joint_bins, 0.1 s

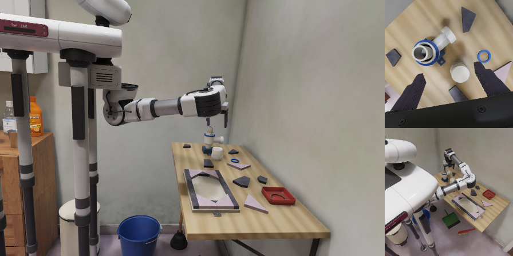R joints 39 102 -79 107 -83 83 15, 732 168 181, 20 18 -96, 81 -58 6, 83. Torso joints 664. Base. Camera 233 -1011 463, 29 93 -24, 96 -27 9

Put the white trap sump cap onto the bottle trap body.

128 128 126 122 132 135 111 192 128 128 128 128
